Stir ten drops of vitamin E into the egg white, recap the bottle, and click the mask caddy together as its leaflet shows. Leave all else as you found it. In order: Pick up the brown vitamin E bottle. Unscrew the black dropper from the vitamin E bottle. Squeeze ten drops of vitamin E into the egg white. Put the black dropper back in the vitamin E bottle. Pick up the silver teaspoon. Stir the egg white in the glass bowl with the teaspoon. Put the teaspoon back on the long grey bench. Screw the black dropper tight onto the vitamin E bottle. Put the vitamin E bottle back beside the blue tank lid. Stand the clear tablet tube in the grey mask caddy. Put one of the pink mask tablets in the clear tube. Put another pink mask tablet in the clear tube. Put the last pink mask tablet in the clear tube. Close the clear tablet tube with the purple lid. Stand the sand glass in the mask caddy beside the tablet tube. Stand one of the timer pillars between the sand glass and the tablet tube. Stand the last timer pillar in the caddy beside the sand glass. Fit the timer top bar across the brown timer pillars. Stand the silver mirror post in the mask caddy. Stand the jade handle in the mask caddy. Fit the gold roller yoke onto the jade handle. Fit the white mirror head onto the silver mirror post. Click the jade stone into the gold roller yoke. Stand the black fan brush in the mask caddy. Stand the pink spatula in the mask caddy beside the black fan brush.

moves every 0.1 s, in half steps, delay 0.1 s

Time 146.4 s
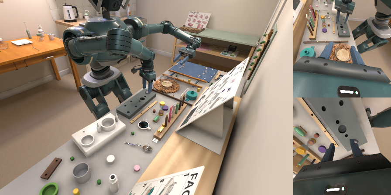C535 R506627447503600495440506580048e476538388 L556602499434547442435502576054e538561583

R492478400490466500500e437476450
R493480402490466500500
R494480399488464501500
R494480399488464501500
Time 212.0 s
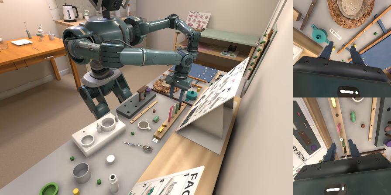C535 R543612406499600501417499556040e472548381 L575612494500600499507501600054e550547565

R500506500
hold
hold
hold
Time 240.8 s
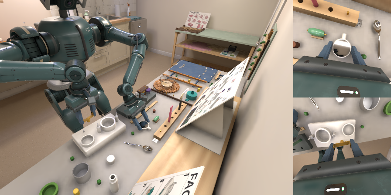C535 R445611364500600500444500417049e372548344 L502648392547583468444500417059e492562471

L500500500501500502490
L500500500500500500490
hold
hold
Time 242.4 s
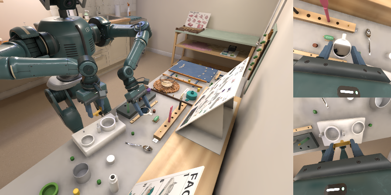C535 R453609375500600500444500417049e384547347 L503627400547583469444500417058e498546482

R562490586e585486539 L518466600500498500500
R562492586e586486548 L519468601
R564490584 L520472603
R563490583 L519476604
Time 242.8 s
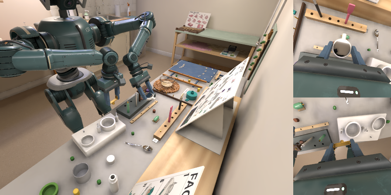C535 R468608394500600499444499417049e404544355 L508618422547583468445500417058e503537503

R558496576 L517480605e499500621
R550504565 L520484605e493518626
R530516540 L520488603e484534628
R511526514 L518488597e473540623
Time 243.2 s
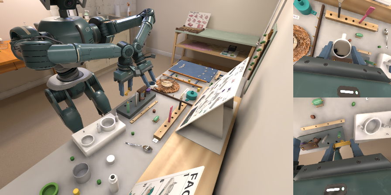C535 R480607411500600500444499417049e420544367 L512613445547583469445500417058e503537529

R501520502 L513490573
L508494547
L504498522
hold
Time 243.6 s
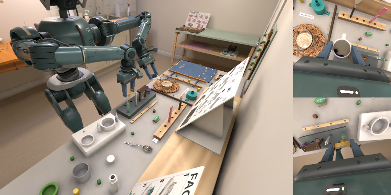C535 R482610413500600500444500417049e421546369 L515611461547583468444499417058e497544550

hold
hold
R497506500
R496516501
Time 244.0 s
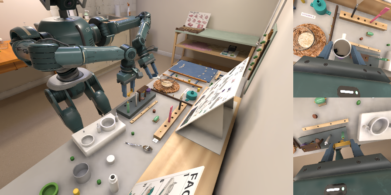C535 R482610413500600500444500417049e421546369 L515611462547583469445500417058e497544551

R493528500
R493534500
R494528499500502500500
R497520500
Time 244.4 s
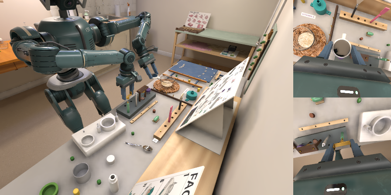C535 R481616413500600500444500417049e421549368 L515611462547583469445500417058e497544551

R498510501
hold
hold
hold
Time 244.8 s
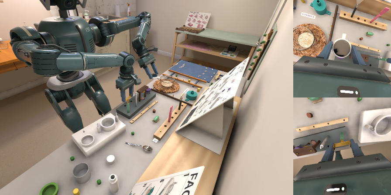C535 R480619413500600500443500418049e421550368 L515611462547583469445500417058e497544551

R500502500
R500506500
R500510500
R500512500
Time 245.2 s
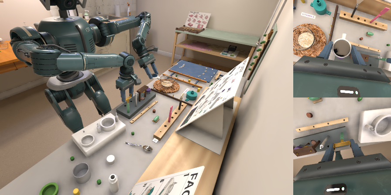C535 R480619413500600500444500417049e421551368 L515611462547583469445500417058e497544551

R500512500
R500512500
R500510500
R500510500
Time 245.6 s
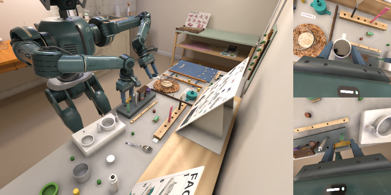C535 R480622413500600500444500417049e422552368 L515611462547583469445500417058e497544551

R500510500
hold
R502500499
hold
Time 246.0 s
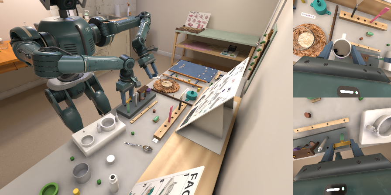C535 R480622413500600500444500417049e422552368 L515611462547583469445500417058e497544551

hold
hold
hold
hold
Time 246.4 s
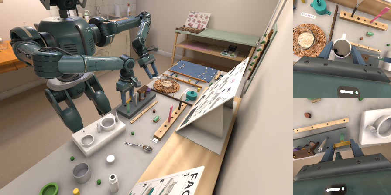C535 R480622413500600500444500417049e422552368 L515611462547583469445500417058e497544551

hold
R500504500
R500510500
R500514500
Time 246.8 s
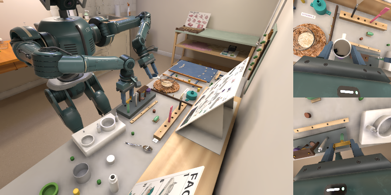C535 R480622413500600500444500417049e422552368 L515611462547583469445500417058e497544551

R499518498
R497524500500498500500
R497524500
hold
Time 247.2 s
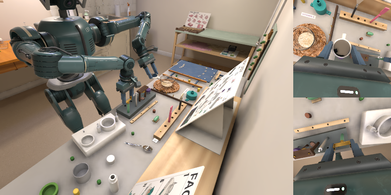C535 R480623413501600500444500417049e422553368 L515611462547583469445500417058e497544551

hold
R499518498 L499500496497494502500
R499512498 L497498492491486504500
R500506500500500500500 L494496485480472507500
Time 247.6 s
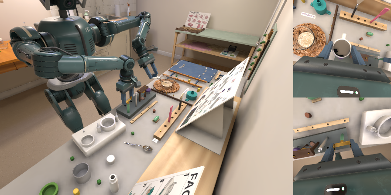C535 R480623413501600499444500417049e422553368 L515611462547583469446499416058e497544551

R500502500500500500514 L489494478471460512500
L482492473462448516500
R501500502 L479490469455436519500
R500484500 L476488465449432521500
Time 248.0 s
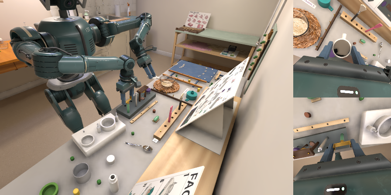C535 R480623413500600500444500417058e422553368 L512609457549580466474476406058e499545547

R499468498 L476488465446432521500e516508465
R493454490 L476490465445432524500
R482448476 L475490464444434525500
R465466451 L475490464442436526500
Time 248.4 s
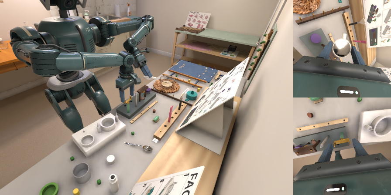C535 R480617412501600500444500417063e420550367 L507607450554576463529442424058e503548539

R447490430500500500500 L476490465442436526500
R438500419 L478490464441436528500
R438500419e419496449 L476488465441438528500e512528453
R442500421e419496456 L476488465439440529500e508530451
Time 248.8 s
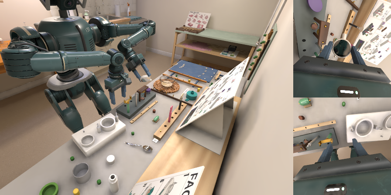C535 R469612399501600500444500417063e407547356 L501605442558570459569431478058e506555529

R446500425e425500464 L476490465437440530500e507538450
R458502444 L476492465437442530500e503544450
R473502465 L476490465437442530500e500546447
R488500484 L479490469440448530500e495546454
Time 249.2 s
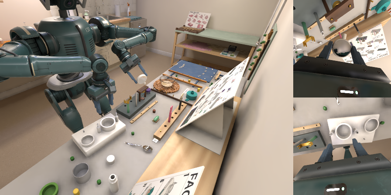C535 R457612383501600500444501417063e391547349 L495602434562565456578453541058e507563519

L481492472443454528500e496516458
L486500478454462522500e500492467
L490504483466474515500e499480473
L493516490483486508500e501480482
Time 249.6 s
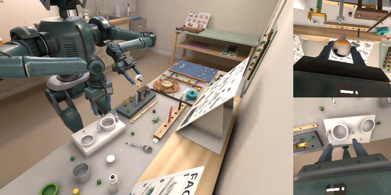C535 R456612381501600500444500417063e388547348 L491601428565560453562494578058e506567509

L496526495495496504500e498494487
L498518497
hold
hold
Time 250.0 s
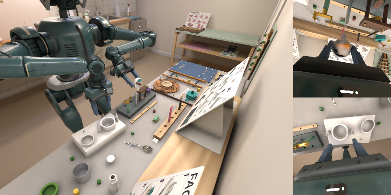C535 R456612381501600500444500417063e389547348 L490605426566559453557502582058e506565506

hold
hold
L498502501
L497506502
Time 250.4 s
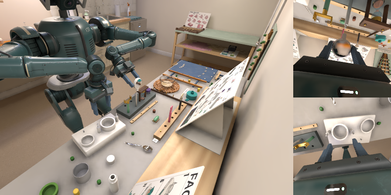C535 R456612381501600500444500417063e389547348 L490605426565559453557502582058e506565506

L494510502
L494510502
L496510501
L497510500
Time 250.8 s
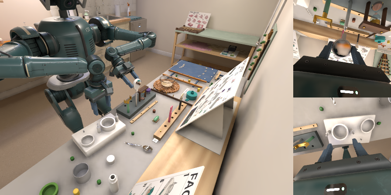C535 R456612381501600500444500417063e389547348 L489606427565559453557502582058e506566506

L497510500
L498512501
L500512500
L500512500
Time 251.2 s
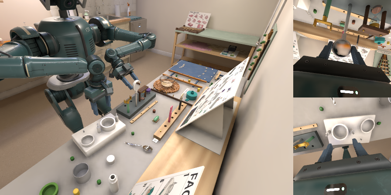C535 R456612381501600500444500417063e389547348 L488609427565559453557502582058e506568506

L498514501
L498516501
L500520500
L501522502
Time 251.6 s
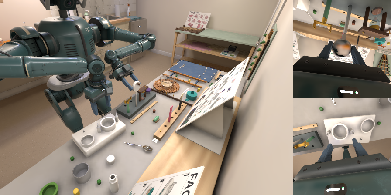C535 R456612381501600500444500417063e389547348 L488610427566558452557503582058e506569506

L500500500501500502500
L500492500501500502500
hold
hold
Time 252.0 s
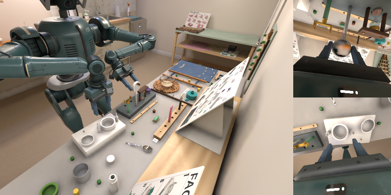C535 R456612381501600500444500417063e389547348 L488610427566558452557503582058e506569506

hold
hold
L500500500500500500515
L501500502501500502500
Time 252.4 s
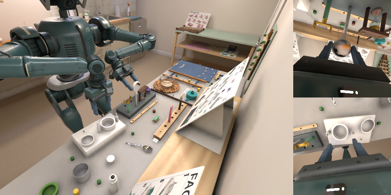C535 R456612381501600500444500417063e389547348 L488610427566558452557503582058e506569506

hold
L500500500
L500498500
L500484500e501474494
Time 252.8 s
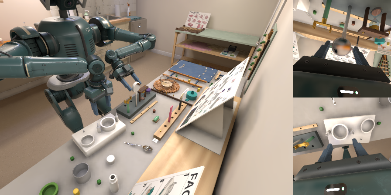C535 R456612381501600500444500417063e389547348 L488610427565559452557503582073e506569506

L498466501e502454493
L497446500e503452498
Re500502500 L500434497500498503470e502458503
L513440490495492516500
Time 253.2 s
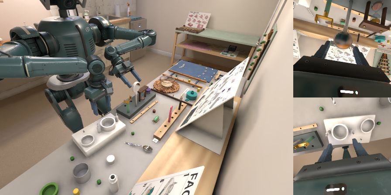C535 R456612381501600500444500417063e389547348 L488603427565559453557503582073e506562505

L525458483487484532500
L536476478482474546500
L541490474481466555500
L541498471482462556500
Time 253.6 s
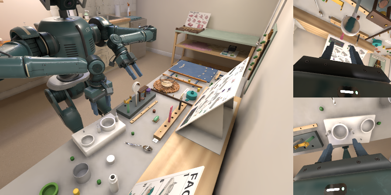C535 R456612381501600500444500417063e389547348 L493593423557569455544521587045e507559509

L539502473485460556500
L539510473488456554500
L542520473493454553500e496516475
L542536473497452552500e495516471
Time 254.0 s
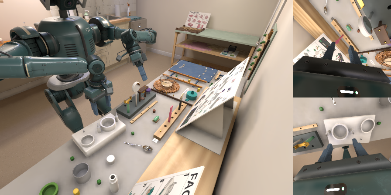C535 R456612381501600500444500417063e389547348 L502593417536585462501540592043e507563507

L541548471500452550500
L541558471503450548500
L542560473505448546500
L541562474509448546500
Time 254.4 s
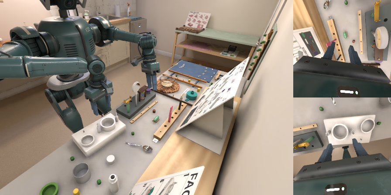C535 R456612381501600500444500417063e389547348 L511603410512595472452530583043e505568499

L537564477514450542500
L527570482513462530500
L517576490508476517500
L512576496505490506500
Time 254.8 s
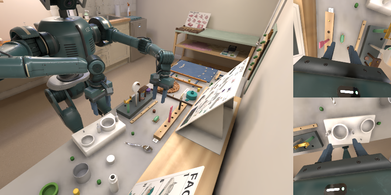C535 R456612381501600500444500417063e389547348 L519618405490598482421503561043e500572486

L504568499
L500552500
L500534500
L503516500
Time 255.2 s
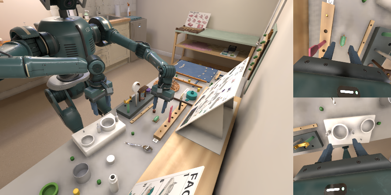C535 R456612381501600500444500417063e389547348 L520632404487598484418499557043e497578482

hold
L500500500
hold
hold
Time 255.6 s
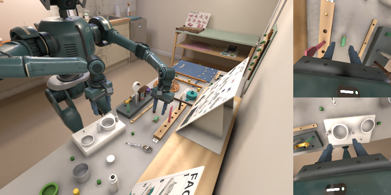C535 R456612381501600500444500417063e389547348 L520635404488598484418499557043e497579482

L493512498499500498490
L485526494
L489540496
L495548496
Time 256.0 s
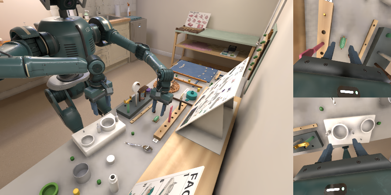C535 R456612381501600500444500417063e389547348 L519637404488598483418500557043e496580483

L499546498
L500534500
L500518500
hold
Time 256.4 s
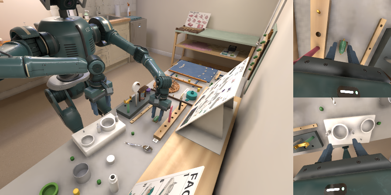C535 R456612381501600500444500417063e389547348 L518647403488598483418500557033e494584481

hold
L500500500500500500467
hold
hold
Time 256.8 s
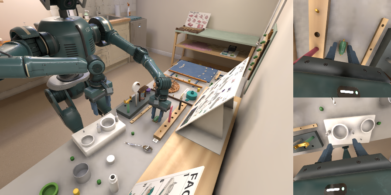C535 R456612381501600500444500417063e389547348 L518647403488598483418500557030e494584481

hold
hold
hold
hold
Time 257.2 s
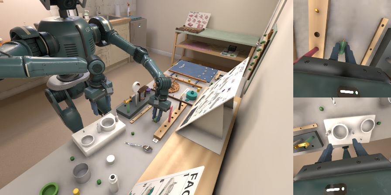C535 R456612381501600500444500417063e389547348 L518647403488598483418500557019e494584481

hold
R491500484 L500484500
R480500467 L500464500
R465500444 L496434501
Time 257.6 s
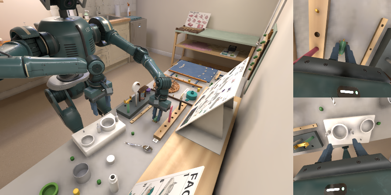C535 R455612380501600500444500417063e387548347 L518646403488598483418500557019e494584481

R454500429 L488418501500504500500
R458500439 L487434502500530493500
R473500458 L485460504500558487500
R490500480 L482474506502576486500
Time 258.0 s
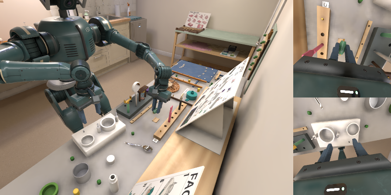C535 R446612366501600500444500417063e373550344 L516631404490598485428504570019e498577484

R498500494 L478474507501586484500
L473472508502588486500
L472472506505590486500
L471474505504590489500
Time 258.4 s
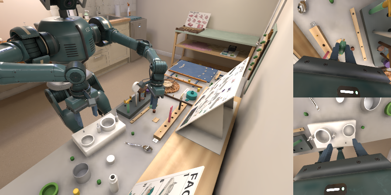C535 R445612364501600500444500417063e372550344 L511625405493599490478508597019e499574484

L472472506506590491500
L472472509506590491500
L472472506507590492500
L473474508508590494500
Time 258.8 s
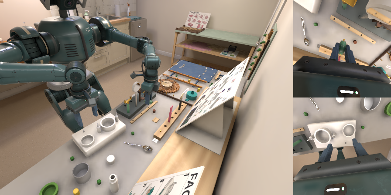C535 R445612364501600500444500417063e372550344 L505619407497600497546504589019e499569483

L472474506508590497500
L470472507510590500500
L472472506512590499500
L472474506513590500500
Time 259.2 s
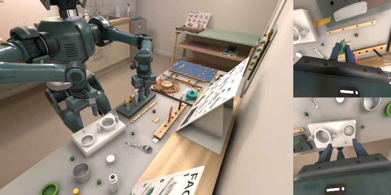C535 R445612364501600500444500417063e372550344 L499613409501600504592497538019e499565482

L472472506512588503500
Re500502500 L475478507512582503500e496470491
L479486506511576504500e496472491
L485494504509558506500
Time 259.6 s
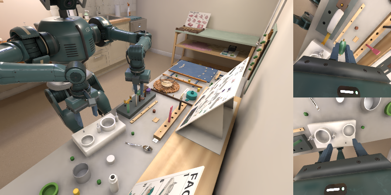C535 R445612364501600500444500417063e372550344 L493608410506599511596498473019e498559479

L490504503508538504500
L494518502504520502500
L496526501
L498518501
